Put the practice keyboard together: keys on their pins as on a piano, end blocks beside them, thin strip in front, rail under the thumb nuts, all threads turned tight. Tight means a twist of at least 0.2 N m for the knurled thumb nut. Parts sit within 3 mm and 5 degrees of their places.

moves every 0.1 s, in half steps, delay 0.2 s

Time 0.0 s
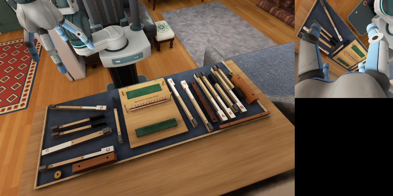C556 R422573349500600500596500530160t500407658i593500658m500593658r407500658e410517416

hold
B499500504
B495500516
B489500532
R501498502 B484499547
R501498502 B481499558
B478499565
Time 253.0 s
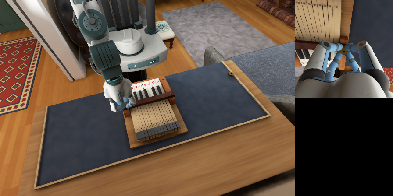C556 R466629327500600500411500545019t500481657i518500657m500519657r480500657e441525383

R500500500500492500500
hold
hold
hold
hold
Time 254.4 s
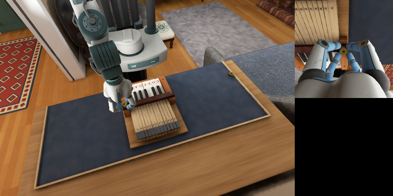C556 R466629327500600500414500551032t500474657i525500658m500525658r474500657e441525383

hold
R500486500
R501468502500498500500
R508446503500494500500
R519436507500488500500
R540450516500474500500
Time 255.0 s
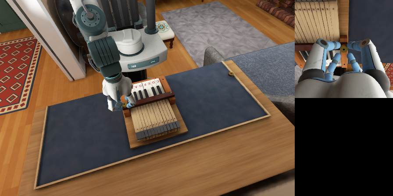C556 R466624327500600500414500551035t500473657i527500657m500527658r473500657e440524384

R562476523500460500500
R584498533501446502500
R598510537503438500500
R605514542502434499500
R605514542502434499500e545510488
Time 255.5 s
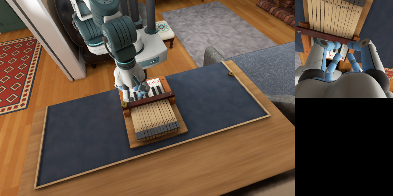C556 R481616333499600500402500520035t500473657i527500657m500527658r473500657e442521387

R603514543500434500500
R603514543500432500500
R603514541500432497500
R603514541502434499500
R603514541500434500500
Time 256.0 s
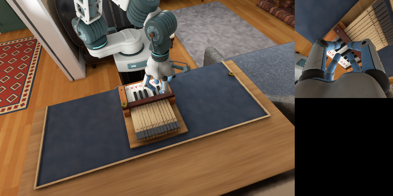C556 R508620344499600500408499460035t500473657i527500657m500527658r473500657e455524383

R605514542500434500500
R605514542500434497500
R603514541500432497500
R603514541499432498500
R603514541500434500500
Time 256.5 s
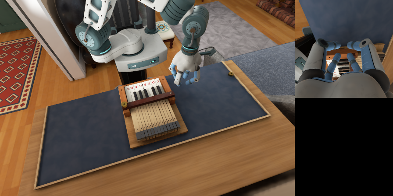C556 R535624355500600500447500415035t500473657i527500657m500527658r473500657e472528377

R602514542502434499500
R603514541502434499500
R605514542499434498500
R605514542499434498500
R603514543500434497500
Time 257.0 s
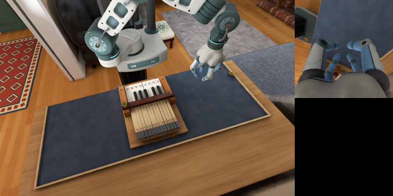C556 R562627366499600500505500400035t500473657i527500657m500527658r473500657e494535374

R602514542502432499500e587544507
R603514541500432500500e591546511
R602514539499434498500e592546516
R593514538500440497500e581542515
R580518535500448497500
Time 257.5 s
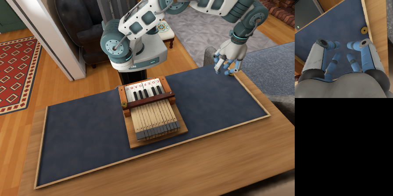C556 R589631377499600500562501421035t500473657i527500657m500527658r473500657e518546376

R559530523499462498500
R539544514499476498500
R518540506
R503528500500496497500
hold
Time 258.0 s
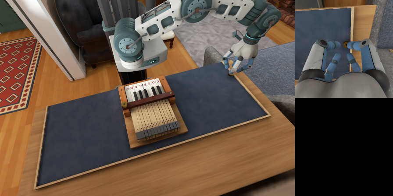C556 R606639383499600500586501448035t500473657i527500657m500527658r473500657e536555380

R497504500500500500500
hold
hold
hold
R500500500
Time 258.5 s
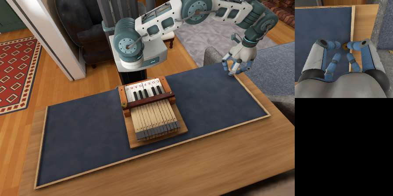C556 R606641383500600500586500449035t500473657i527500657m500527658r473500657e536557380

R500504500
R498510501
R498512501
R500510500
R500508500
R500510500
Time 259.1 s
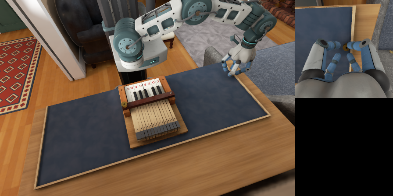C556 R606643383500600500586500449035t500473657i527500657m500527658r473500657e536558380

R500510500
R500510500
R500508500
R500510500
R500508500
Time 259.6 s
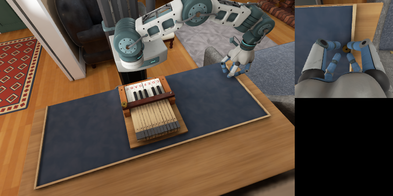C556 R606646383500600500586500449035t500473657i527500657m500527658r473500657e537559380

hold
R497502500
R494500500
R493500498
R490500498
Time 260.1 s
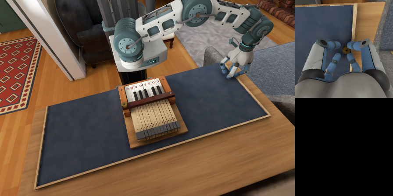C556 R605647383500600500586500449035t500473657i527500657m500527658r473500657e537559380

R489500496
R490500498
R492500497
R492500497
R492500497
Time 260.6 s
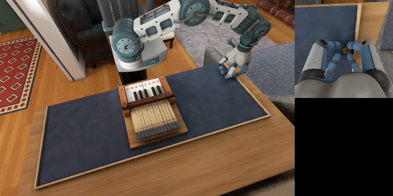C556 R603647383500600500586500449035t500473657i527500657m500527658r473500657e535558380

R494500500
hold
R503500503
R507502502
R508502501
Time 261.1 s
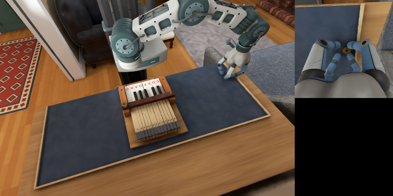C556 R602647382500600500586500449035t500473657i527500658m500527658r473500657e534558379

R508502501
R507502502
R507502502t500505500i495500500m500495500r504500501
R504502502
Rt500505500i495500500m500495500r504500500
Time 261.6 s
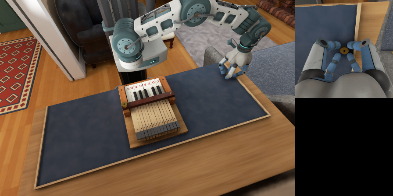C556 R604648383500600500586500449035t500473657i527500658m500527658r473500657e536559380

R500502500t500505500i495500500m500495500r505500500
Rt500505500i495500500m500495500r506500500
Rt500501500i495500500m500497500r501500500
Rt500505498i494500497m500493497r507500497
Rt500512493i483500490m500482490r518500490
Rt500518490i475500484m500474484r527500484
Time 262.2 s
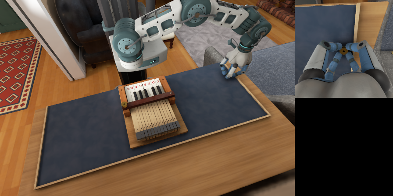C556 R604648383500600500586500449023t500479658i520500658m500521658r478500659e536559380

Rt500514493i480500489m500479488r522500488
R500490500r521500489
R499474498i481500490e490496498
R488458495500490500500
R474448488500476500500
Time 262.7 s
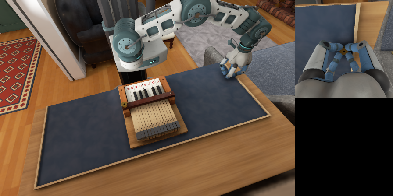C556 R604648383500600500586500449019t500481657i518500657m500520657r480500657e536559380

R452450478500456500500
R432458466500438500500t500515492i478500488m500477487r523500487
R417464461500426500500t500517491i475500486m500474485r526500485
R412466459501420502500t500519490i473500484m500471483r529500483
R412466459500418503500i473500483
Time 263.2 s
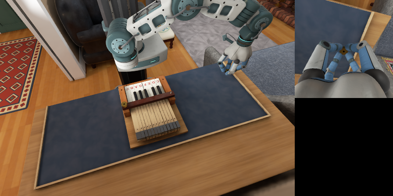C556 R595637379501600500597499476019t500481657i518500657m500519657r480500657e526551378

R414466458500418503500e421458488
R412466459500418500500m500472482r528500483e418462491
R412466459500418500500e418464494
R411466458500418503500
R413466456500418503500
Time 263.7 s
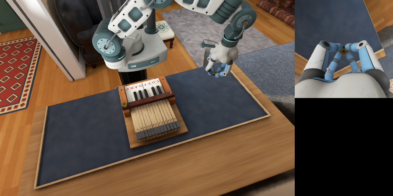C556 R573628368501600500589499546019t500481657i518500657m500519657r480500657e504539374

R414468458500418503500
R412466459498418501500
R412466459498418501500
R413466456500418500500
R414468458501420502500
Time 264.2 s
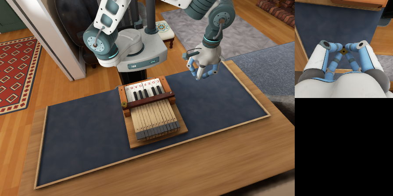C556 R550619357501600500534500594019t500481657i518500657m500519657r480500657e484529373

R415468459500420503500
R423474463498426501500
R433484468500436500500
R448506476501450502500
R464530483500464503500
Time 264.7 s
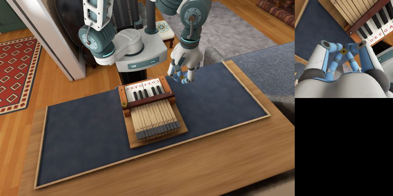C556 R528611346501600500465500594019t500481657i518500657m500519657r480500657e466522375

R480540488498480501500
R490534495e504510499
R497520500500498500500e504510502
hold
hold
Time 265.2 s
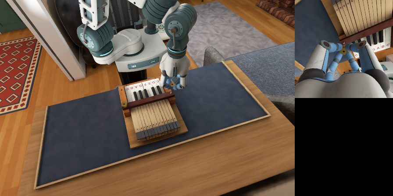C556 R519617342500600500440500580019t500481657i518500657m500519657r480500657e462522375

R502500499
hold
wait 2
R499500498
R499502496
R499506496
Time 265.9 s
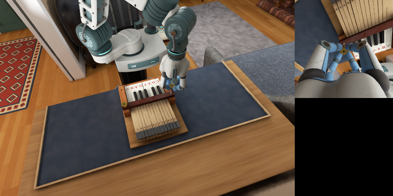C556 R519618342500600500440500580019t500481657i518500657m500519657r480500657e463523375

R500508497
R500510500
R500512500
R500512500
R500510500
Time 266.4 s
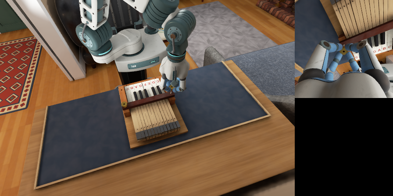C556 R519620341500600500440500580019t500481657i518500657m500519657r480500657e463523374

R500510500
R500510500
R500510500
R500510500
R500512500
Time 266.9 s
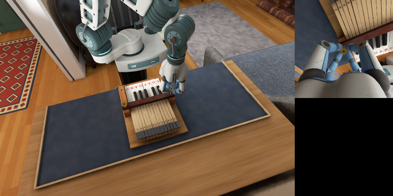C556 R519623341500600500440500580019t500481657i518500657m500519657r480500657e464524374

R500512500
R500510500
R500510500
R500510500
R500510500
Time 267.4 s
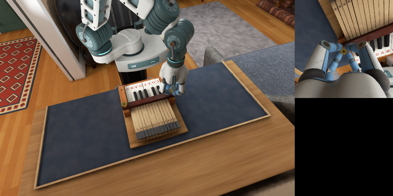C556 R519626341500600500440500580019t500481657i518500657m500519657r480500657e466524373

R500508500
hold
hold
R499502498500546500500
R499502498500594500500
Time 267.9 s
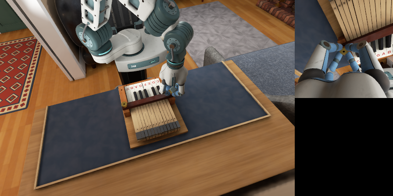C556 R519628342500600500440500580019t500481657i518500657m500519657r480500657e466525373

R502502499500616500500
R502502499500618500500e498506504
R500502497500618500500
R500502497500618500500
R500502497500618500500
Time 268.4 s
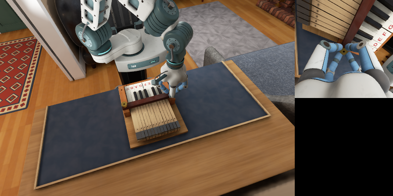C556 R519628342500600500519500598019t500481657i518500657m500519657r480500657e466525373

R500500497500618500500e501510504
R500500497500618500500
R500502497500618500500
R502502496500618500500
R500500497500618500500
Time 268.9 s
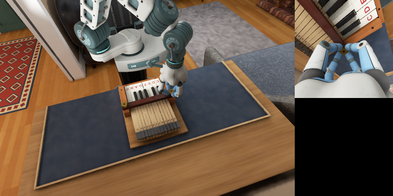C556 R519628342500600500594500533019t500481657i518500657m500519657r480500657e466527374

R499500496500618500500
R499500496500618500500e500508503
R499500496500620500500
R499500496500620500500
R499500496500618500500e498506504
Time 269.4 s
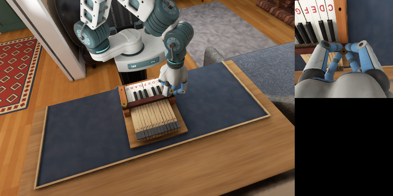C556 R519628342500600500576500435019t500481657i518500657m500519657r480500657e466527375

R499500496500618500500
R497500497499618498500
R497500497500618500500e497506505
R497500497500618500500
R497500497500618500500
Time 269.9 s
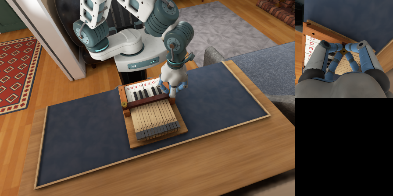C556 R519628342500600500482500402019t500481657i518500657m500519657r480500657e466529376

R497500497500618500500
R497500497500620500500
R499500498500618500500
R499500498500614500500t500514493i479499488m499478488r522499488
R499500498500590500500t500505498i493500497m500492497r508500497
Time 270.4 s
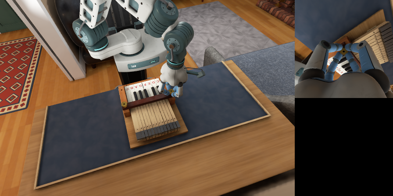C556 R519628342500600500406500466019t500481657i518500657m500519657r480500657e465530376

R499500498500562500500t500499500i501500500m500501500r499500500
R499500498500532500500t500497500i503500500m500503500r497500500
Rt500495499i505500499m500505499r496500499
Rt500494500i507500500m500506500r495500500
Rr495500499
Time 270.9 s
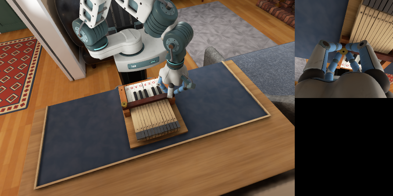C556 R519628341500600500403500525024t500478657i521500657m500522657r477500658e465530377

Rr498500501
R500500500498474501500m500501500
R500500500500430500500
R501500502500394500500
R500500500500382500500e502500499
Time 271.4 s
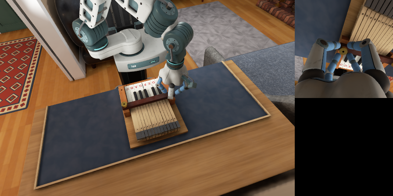C556 R519628341500600500401500512035t500473657i527500657m500527657r473500658e465530377

R500500500500380500500
R500500500500380500500
R500500500500380500500
R500500500500380500500
R500500500500380500500
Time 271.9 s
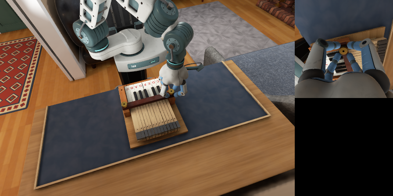C556 R519628341500600500440500420035t500473657i527500657m500527657r473500658e465529376

R500500500500380500500e502500499
R500500500500380500500
R500500500500380500500
R502500499500380500500
R500500500500380500500
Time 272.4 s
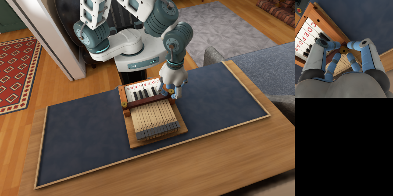C556 R519628342500600500542500409035t500473657i527500657m500527657r473500658e466527375

R500498500500380500500
R500500500500380500500e502500499
R500500500498380501500
R498500501498380501500
R500500500500380500500
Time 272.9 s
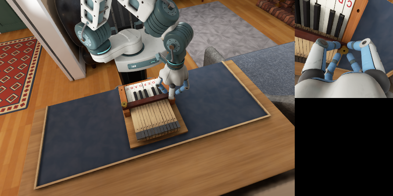C556 R519628341500600500600500494035t500473657i527500657m500527657r473500658e466526373

R502500499500382500500
R501498502500382500500e500500500
R500500500500380500500
R500500500500380500500
R500500500500380500500
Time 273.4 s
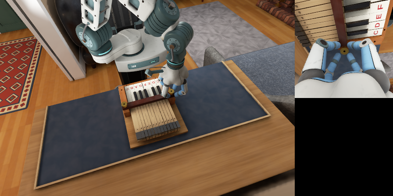C556 R519628341500600500553500585035t500473657i527500657m500527657r473500658e466525373

R500500500500380500500t500504500i496500500m500496500r506500499
R500500500499380498500
R500500500499406498500t500505500i496500500m500496500r506500499
R501500502500452500500t500505500i496500500m500495500r505500500
R500500500498486501500t500505500i496500500r504500500
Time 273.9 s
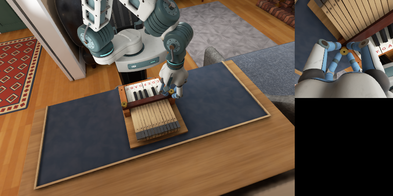C556 R519628341501600500451500587029t500476657i524500657m500524657r478500657e467524372

Rt500505500i496500500m500500501r499500500
Rt500501500i499500500m500498499r502500499
R499500498500508500500t500507496i489500495m500487494r513500494e498506504
R500500500500548500500t500512492i480500489m500477488r522500488e497506505
R498500501500590500500t500514492i478500488m500475487r524500487
